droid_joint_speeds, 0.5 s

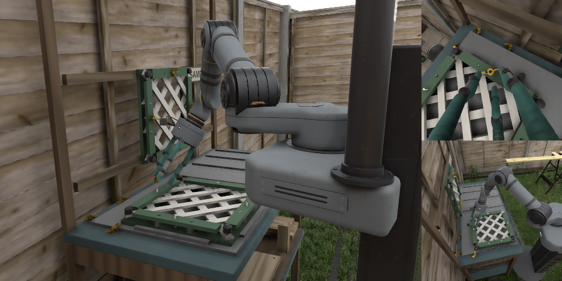R joints -23 63 57 92 34 54 0, 612 -68 102, 31 44 -84, 95 -12 29, 49. Torso joints 866. Base. Camera -196 720 476, 60 -77 -22, -79 -61 -1

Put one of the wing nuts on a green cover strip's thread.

[-0.01, 0.01, 0.07, -0.02, 0.05, -0.04, -0.04, 0.66, 0.000, 0.000, 0.000, 0.000]
